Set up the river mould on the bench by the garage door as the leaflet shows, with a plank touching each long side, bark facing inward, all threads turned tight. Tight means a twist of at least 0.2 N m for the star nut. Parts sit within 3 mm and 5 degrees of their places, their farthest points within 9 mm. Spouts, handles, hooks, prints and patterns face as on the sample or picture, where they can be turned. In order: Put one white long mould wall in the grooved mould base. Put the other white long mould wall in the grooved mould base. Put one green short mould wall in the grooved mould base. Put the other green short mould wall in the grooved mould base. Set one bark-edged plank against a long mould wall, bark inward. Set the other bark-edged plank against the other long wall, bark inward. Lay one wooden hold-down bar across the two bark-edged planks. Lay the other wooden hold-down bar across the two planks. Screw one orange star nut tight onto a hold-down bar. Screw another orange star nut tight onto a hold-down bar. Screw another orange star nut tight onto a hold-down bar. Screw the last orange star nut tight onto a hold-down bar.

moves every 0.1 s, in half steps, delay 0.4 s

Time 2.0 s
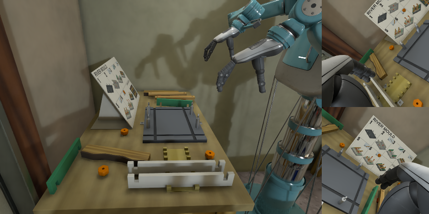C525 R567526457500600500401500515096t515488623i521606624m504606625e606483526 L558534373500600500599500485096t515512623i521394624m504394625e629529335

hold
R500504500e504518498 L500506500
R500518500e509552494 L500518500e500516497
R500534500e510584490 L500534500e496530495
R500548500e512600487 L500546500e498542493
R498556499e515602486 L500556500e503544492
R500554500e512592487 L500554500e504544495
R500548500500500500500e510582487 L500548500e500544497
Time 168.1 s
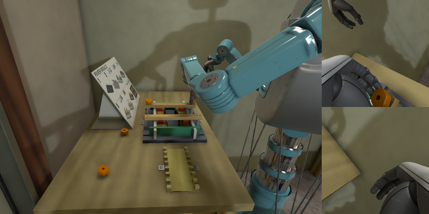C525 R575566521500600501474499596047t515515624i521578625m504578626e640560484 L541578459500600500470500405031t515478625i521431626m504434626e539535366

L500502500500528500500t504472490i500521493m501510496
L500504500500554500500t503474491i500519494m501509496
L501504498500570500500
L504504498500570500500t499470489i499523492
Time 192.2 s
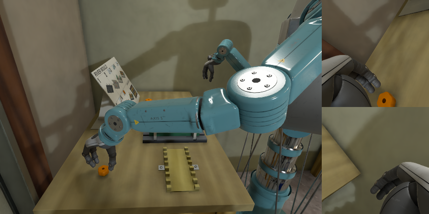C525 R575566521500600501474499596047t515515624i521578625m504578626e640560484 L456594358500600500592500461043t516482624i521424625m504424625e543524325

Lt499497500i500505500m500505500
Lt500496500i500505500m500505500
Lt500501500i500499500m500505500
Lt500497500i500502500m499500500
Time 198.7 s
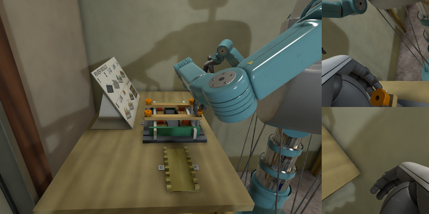C525 R575566521500600501474499596047t515515624i521578625m504578626e640560484 L543577426500600500430500429027t515475624i521433625m504434625e537528341

Lt500499500i500501500m500501500
L500500503t500501500i500499500m500499500
L504504511499498502500t500502500i500499500m500498500
L499504534499490502500t500502500i500498500
L497502558500482500500t499501500i500497500m500497500
L519502559501478498500t499504500i500492500m500491500
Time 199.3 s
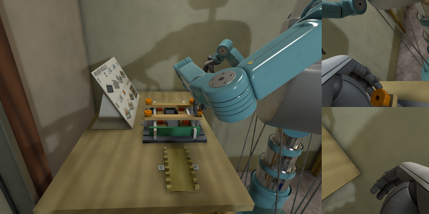C525 R575566521500600501474499596047t515515624i521578625m504578626e640560484 L543577426500600500430500429029t515477624i521432625m504433625e537528341

L543502542501478498500i500492500m500491500
L552502506500478500500t502503500
L546502474498476499500t506501500
L520502450498476499500t509504500
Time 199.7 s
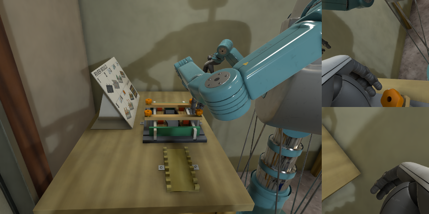C525 R574566521500600501474499596047t515515624i521578625m504578626e640560484 L544578435499600500438499422040t513484624i521428625m504429625e537530348

L486504442500476500500t509510501
L451506462500476500500t503512501
L439504492501476498500t500509501
L450500528501476498500t498505500
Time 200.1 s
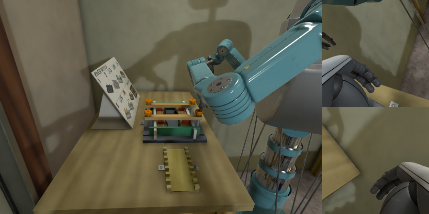C525 R575566521500600501474499596047t515515624i521578625m504578626e640560484 L552577433500600499451499413040t516477623i522423625m504423625e540532342

L473500550500476500500t497498500
L504500552499478502500t496494500
L532500541500478500500t497490500
L550500512500478500500t502489500
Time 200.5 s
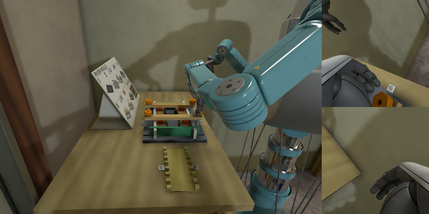C525 R574566521500600501474499596047t515515624i521578625m504578626e640560484 L542578430500600500466500406053t519490625i522422625m504423625e540530338

L551502481500476500500t506492500
L528502451500476500500t510499501
L492504440500476500500t507505501
L458504456500476500500t502508501
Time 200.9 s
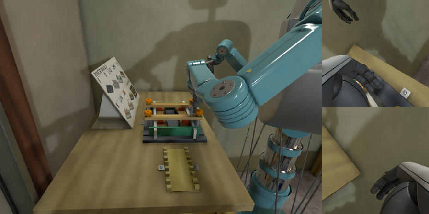C525 R574566521500600501474499596047t515515624i521578625m504578626e640560484 L545578438500600500482500402043t507481623i522422625m504423625e541534343

L441502479500478500500t498509501
L454502496500486500500t494506500
Lt492500500
Lt494499500
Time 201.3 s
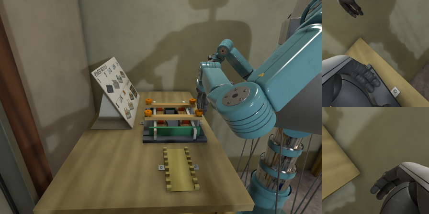C525 R575566521500600501474499596047t515515624i521578625m504578626e640560484 L545578429500600500499500400043t523480624i522422625m504423625e545533333

hold
Lt499498500
L496500509
L487500528t501499500
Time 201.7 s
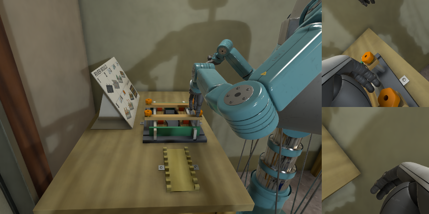C525 R575566521500600501474499596047t515515624i521578625m504578626e640560484 L539579429500600500505500400049t515486625i522422625m504423625e544533333

L489500542
L507500548t501497500
L529500539t503496500
L546500522t504496500
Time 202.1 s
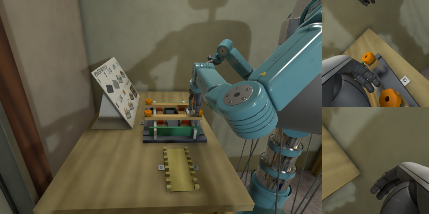C525 R575566521500600501474499596047t515515624i521578625m504578626e640560484 L538579431500600500505500400049t514487625i522422625m504423625e544533335

L551500498t508498500
L546502472t508503500
L535504463t506507500
L527504470t502508500
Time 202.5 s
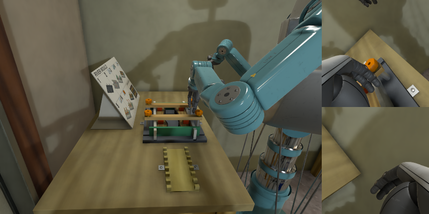C525 R574566521500600501474499596047t515515624i521578625m504578626e640560484 L542578439500600500505500400042t510480624i522422625m504423625e543536343

L515502474t499505500e503490472
L500500463t497501501
L478500459t497496501i500505500m500505500
L461500469
